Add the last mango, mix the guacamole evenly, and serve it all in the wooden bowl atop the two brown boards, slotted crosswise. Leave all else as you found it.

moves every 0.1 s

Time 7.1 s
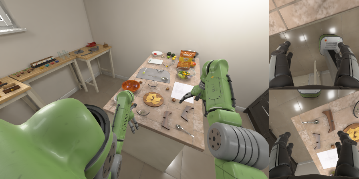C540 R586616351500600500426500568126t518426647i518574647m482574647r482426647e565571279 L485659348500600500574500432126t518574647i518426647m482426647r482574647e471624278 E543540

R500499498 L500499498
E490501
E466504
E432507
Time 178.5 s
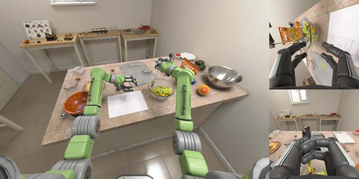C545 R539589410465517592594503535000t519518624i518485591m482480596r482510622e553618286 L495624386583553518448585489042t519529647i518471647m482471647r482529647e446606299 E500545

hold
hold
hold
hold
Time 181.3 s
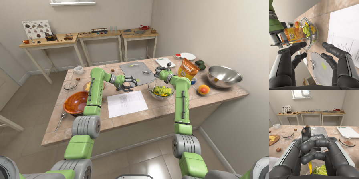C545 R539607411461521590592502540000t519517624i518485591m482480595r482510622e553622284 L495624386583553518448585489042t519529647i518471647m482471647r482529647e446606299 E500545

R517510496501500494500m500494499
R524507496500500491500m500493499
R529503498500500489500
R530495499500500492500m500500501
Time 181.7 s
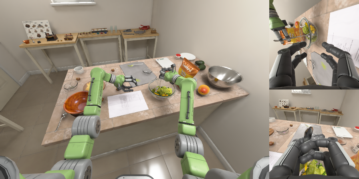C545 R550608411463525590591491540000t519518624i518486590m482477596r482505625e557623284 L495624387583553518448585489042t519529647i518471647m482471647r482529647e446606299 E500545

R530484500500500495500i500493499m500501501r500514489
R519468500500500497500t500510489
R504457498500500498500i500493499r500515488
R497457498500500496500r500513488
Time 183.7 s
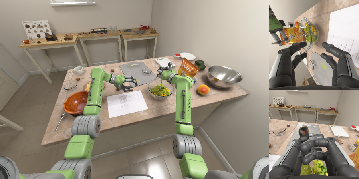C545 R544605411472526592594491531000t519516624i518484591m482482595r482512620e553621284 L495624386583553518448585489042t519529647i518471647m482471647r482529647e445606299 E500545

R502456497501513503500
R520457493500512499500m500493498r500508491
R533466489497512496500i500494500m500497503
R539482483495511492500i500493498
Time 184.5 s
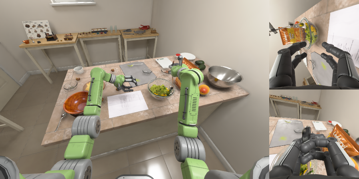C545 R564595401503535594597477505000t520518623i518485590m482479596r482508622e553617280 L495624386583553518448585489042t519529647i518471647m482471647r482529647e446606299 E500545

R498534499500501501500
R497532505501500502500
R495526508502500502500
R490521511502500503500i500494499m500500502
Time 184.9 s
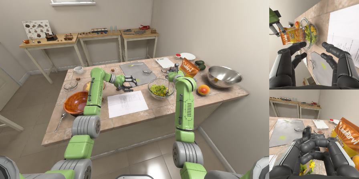C545 R562606404502531595598482504000t520518623i518486590m482478595r482508622e552622277 L495624387583553518448585489042t519529647i518471647m482471647r482529647e446606299 E500545

R485517514503499504500i500493498m500501504
R480512517505498506500m500501506
R478506518506499508500
R478496519505506506500m500497504r500507494
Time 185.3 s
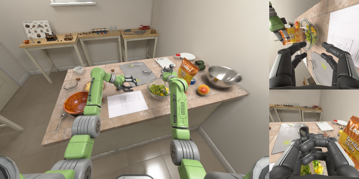C545 R554609411500527596599490503000t520516626i518484590m482483593r482513618e550623279 L495624387583553518448585489042t519529647i518471647m482471647r482529647e446606300 E500545

R481484518504514503500i500493498m500495500
R490467508504516502500
R501457495503515502500
R512458481499515501500i500494501m500495502
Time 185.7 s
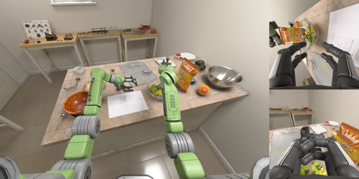C545 R553596412521525594598491481000t520517624i518485590m482481594r482511621e545618284 L495624386583553518448585489042t519529647i518471647m482471647r482529647e446606299 E500545

R519466470495515500500i500493498m500494500r500508492
R518481463491514498500m500494499e495492499
R514497461488513497500m500493498e495497496
R510511470489510497500m500493498r500509490
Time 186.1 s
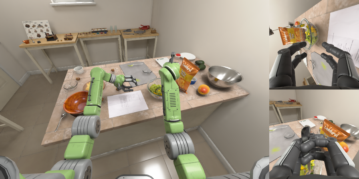C545 R560590397539536585592484464000t520517623i518485590m482480594r482510621e542615284 L495624386583553518448585489042t519529647i518471647m482471647r482529647e446606299 E500545

R508521482493508498500m500493498r500510490
R504530493
R500535500501501500500i500494500m500500503
R497531505503500500500i500493498m500500503
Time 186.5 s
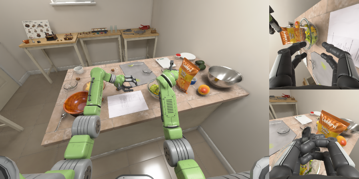C545 R562603395544536582590483459000t520518623i518485589m482479595r482508622e543620279 L495624386583553518448585489042t519529647i518471647m482471647r482529647e446606299 E500545

R495526508503499500500
R494520514503499500500i500493499
R494516520504499500500
R495512525507498500500
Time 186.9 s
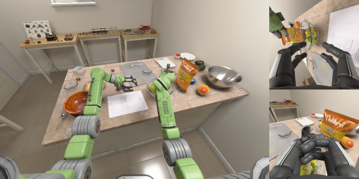C545 R560608403543530585590487458000t520518624i518486590m482481594r482511620e542623281 L495624387583553518448585489042t519529647i518471647m482471647r482529647e446606300 E500545

R496507529509498501500
R499496530508504501500i500494500m500497503
R501483527506511500500i500493498m500495500r500506494
R500468513504513500500i500492498m500494499r500506494
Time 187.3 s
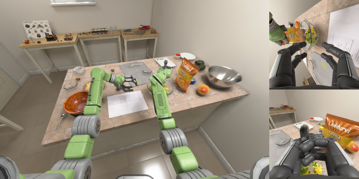C545 R560604413551525582586490449000t519516624i518484590m482483592r482513618e539619290 L495624387583553518448585489042t519529647i518471647m482471647r482529647e446606299 E500545

R499457495503512501500t500513487r500507492
R497458477500512502500m500493499r500508491
R495466465497512504500i500493498m500493498r500508490
R490483463493511505500
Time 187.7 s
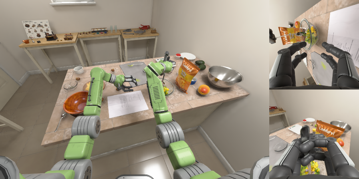C545 R559589403563529572576491436000t520517624i518485589m482481592r482511619e535612293 L495624386583553518448585489042t519529647i518471647m482471647r482529647e446606299 E500545

R485498467490509506500
R488504480492506504500
R495502493
hold
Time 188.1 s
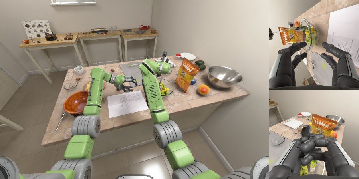C545 R555591396567538564572488432000t520518624i518485589m482480592r482511619e532609293 L495624386583553518448585489042t519529647i518471647m482471647r482529647e446606299 E500545

R501499499499500501500
hold
R501499498500500501500i500494501m500498505
R500499498i500493499
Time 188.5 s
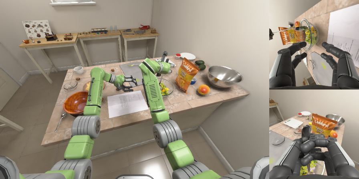C545 R555591396567539564572489432000t520518623i518485590m482481593r482511619e532609294 L495624386583553518448585489042t519529647i518471647m482471647r482529647e446606299 E500545

Rm500497504
Rm500496503
Rm500496502
Rm500495501
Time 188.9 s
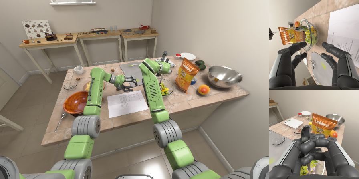C545 R555591396567539564572489432000t520518624i518485589m482480593r482511619e532609293 L495624386583553518448585489042t519529647i518471647m482471647r482529647e446606299 E500545

hold
hold
hold
hold
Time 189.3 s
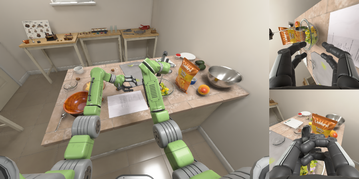C545 R555591396567539564572489432000t520518623i518485589m482480593r482511619e532609293 L495624386583553518448585489042t519529647i518471647m482471647r482529647e446606299 E500545

hold
hold
hold
Rm500498504
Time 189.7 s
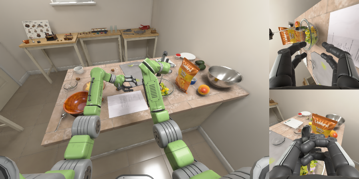C545 R555591396567539564572489432000t520518623i518485589m482480593r482511619e532609293 L495624386583553518448585489042t519529647i518471647m482471647r482529647e446606299 E500545

Rm500497504
Rm500497503
Rm500496502
hold
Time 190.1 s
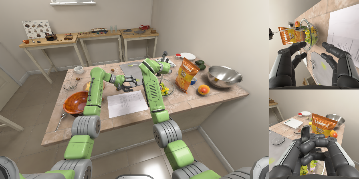C545 R555591396567539564572489432000t520518624i518485589m482480593r482511619e532609293 L495624386583553518448585489042t519529647i518471647m482471647r482529647e446606299 E500545

Rm500495501
hold
hold
hold
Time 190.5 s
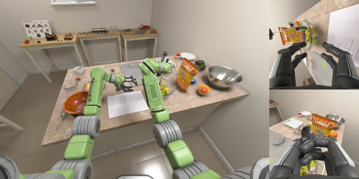C545 R555591396567539564572489432000t520518623i518485589m482480593r482511619e532609293 L495624386583553518448585489042t519529647i518471647m482471647r482529647e446606299 E500545

hold
hold
hold
hold
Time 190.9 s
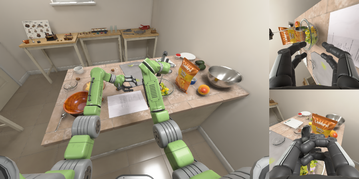C545 R555591396567539564572489432000t520518623i518485589m482480593r482511619e532609293 L495624386583553518448585489042t519529647i518471647m482471647r482529647e446606299 E500545

hold
hold
hold
hold
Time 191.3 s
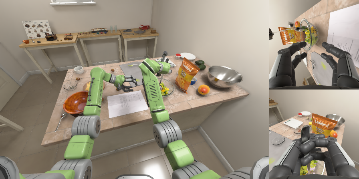C545 R555591396567539564572489432000t520518624i518485589m482480593r482511619e532609293 L495624386583553518448585489042t519529647i518471647m482471647r482529647e446606299 E500545

hold
hold
hold
hold
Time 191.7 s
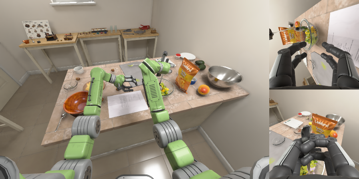C545 R555591396567539564572489432000t520518623i518485589m482480593r482511619e532609293 L495624386583553518448585489042t519529647i518471647m482471647r482529647e446606299 E500545

hold
hold
hold
hold
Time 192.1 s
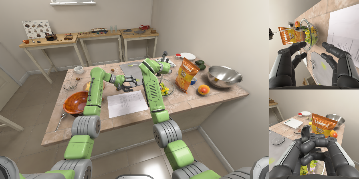C545 R555591396567539564572489432000t520518623i518485589m482480593r482511619e532609293 L495624386583553518448585489042t519529647i518471647m482471647r482529647e446606299 E500545

hold
hold
hold
hold
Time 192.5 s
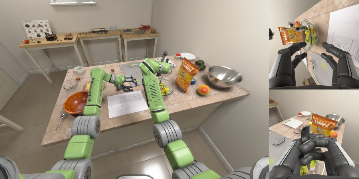C545 R555591396567539564572489432000t520518624i518485589m482480593r482511619e532609293 L495624386583553518448585489042t519529647i518471647m482471647r482529647e446606299 E500545

hold
hold
hold
hold
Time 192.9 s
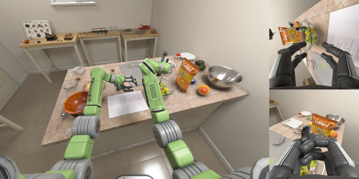C545 R555591396567539564572489432000t520518623i518485589m482480593r482511619e532609293 L495624386583553518448585489042t519529647i518471647m482471647r482529647e446606299 E500545

hold
hold
hold
hold
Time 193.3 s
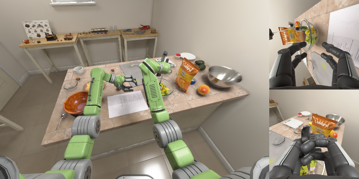C545 R555591396567539564572489432000t520518623i518485589m482480593r482511619e532609293 L495624386583553518448585489042t519529647i518471647m482471647r482529647e446606299 E500545

hold
hold
hold
hold
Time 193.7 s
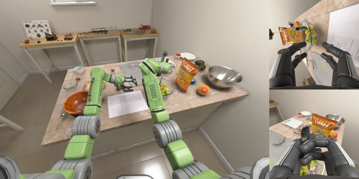C545 R555591396567539564572489432000t520518624i518485588m482480593r482511619e532609293 L495624386583553518448585489042t519529647i518471647m482471647r482529647e446606299 E500545

hold
hold
hold
hold
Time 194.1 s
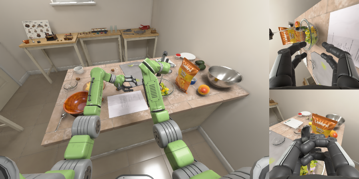C545 R555591396567539564572489432000t520518623i518485589m482480593r482511619e532609293 L495624386583553518448585489042t519529647i518471647m482471647r482529647e446606299 E500545

hold
hold
hold
hold
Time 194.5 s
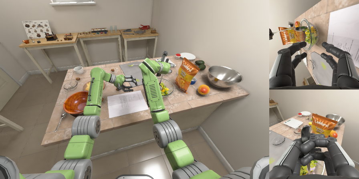C545 R555591396566539564572489432000t520518623i518485589m482480593r482511619e532609293 L495624386583553518448585489042t519529647i518471647m482471647r482529647e446606299 E500545

hold
hold
hold
hold
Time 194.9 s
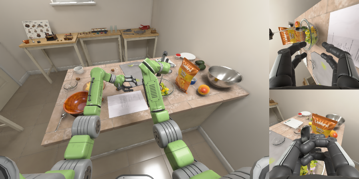C545 R555591396566539564572489432000t520518624i518485588m482480593r482511619e532609293 L495624386583553518448585489042t519529647i518471647m482471647r482529647e446606299 E500545

hold
hold
hold
hold
